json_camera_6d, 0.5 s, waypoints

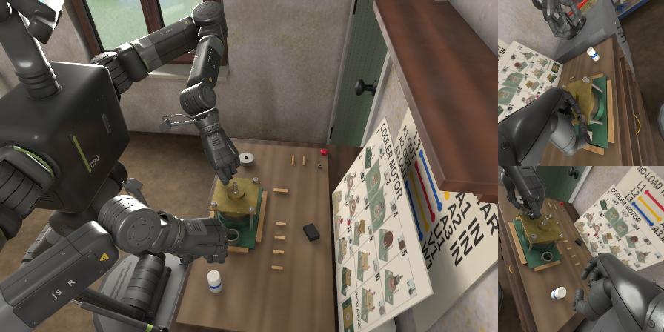R -84 179 649, 3 71 70, 89 -33 30, 9, tips 17 30 106, 18 65 108, 6 43 74, -10 40 66, -21 39 59. L -73 33 881, 14 66 74, -41 -64 65, 9, tips 17 -30 106, 18 -64 108, 6 -43 74, -10 -40 66, -22 -39 60. Base. Camera 744, -3 -71 -70
{"right": {"position": [-0.084, 0.179, 0.649], "rotation": [-0.446, -0.619, 0.646, 0.895, -0.330, 0.302], "gripper": 0.009, "thumb": [0.017, 0.030, 0.106], "index": [0.018, 0.065, 0.108], "middle": [0.006, 0.043, 0.074], "ring": [-0.010, 0.040, 0.066], "little": [-0.021, 0.039, 0.059]}, "left": {"position": [-0.073, 0.033, 0.881], "rotation": [-0.902, 0.390, -0.184, -0.410, -0.640, 0.650], "gripper": 0.009, "thumb": [0.017, -0.030, 0.106], "index": [0.018, -0.064, 0.108], "middle": [0.006, -0.043, 0.074], "ring": [-0.010, -0.040, 0.066], "little": [-0.022, -0.039, 0.060]}, "base": [0.000, 0.000, 0.000]}

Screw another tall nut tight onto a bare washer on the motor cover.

{"right": {"position": [-0.084, 0.180, 0.648], "rotation": [-0.446, -0.619, 0.647, 0.895, -0.330, 0.301], "gripper": 0.009, "thumb": [0.017, 0.030, 0.106], "index": [0.018, 0.065, 0.108], "middle": [0.006, 0.043, 0.074], "ring": [-0.010, 0.040, 0.065], "little": [-0.021, 0.039, 0.059]}, "left": {"position": [-0.073, 0.031, 0.881], "rotation": [-0.072, 0.782, -0.619, -0.997, -0.032, 0.075], "gripper": 0.009, "thumb": [0.017, -0.030, 0.106], "index": [0.017, -0.064, 0.107], "middle": [0.006, -0.043, 0.074], "ring": [-0.010, -0.040, 0.066], "little": [-0.021, -0.039, 0.060]}, "base": [0.000, 0.000, 0.000]}
